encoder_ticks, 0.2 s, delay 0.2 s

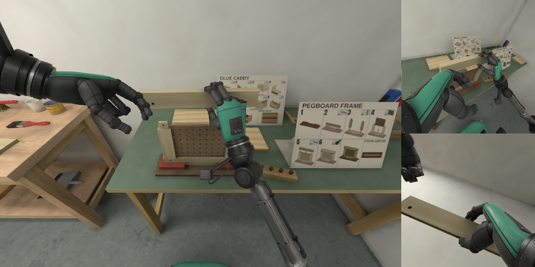R joints -1 9 -24 128 41 8 -37, 466 -25 368, 92 39 0, 0 1 100, 43, tips 15 17 124, 23 76 125, 7 76 125, -10 43 55, -22 42 51. L joints 31 67 -1 132 106 -74 54, 339 134 389, -28 -68 -68, -95 29 11, 46, tips 15 -16 124, 24 -78 126, 7 -77 125, -10 -40 66, -22 -39 60. Torso joints 342. Base. Head 0 39. Camera 103 0 557, 75 0 -66, 0 -100 0
2032,2152,1773,3500,2512,2142,1632,43,15,17,124,23,76,125,7,76,125,-10,43,55,-22,42,51,2404,2810,2042,3553,3258,1202,2664,46,15,-16,124,24,-78,126,7,-77,125,-10,-40,66,-22,-39,60,342,0,0,2048,2049,2491

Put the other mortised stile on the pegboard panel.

2032,2150,1773,3501,2513,2140,1631,29,20,59,108,22,54,119,6,56,118,-11,42,56,-22,42,51,2822,2683,1755,3484,3170,1066,2815,46,15,-16,124,24,-78,126,7,-77,125,-10,-40,66,-21,-39,60,342,0,0,2048,2050,2491
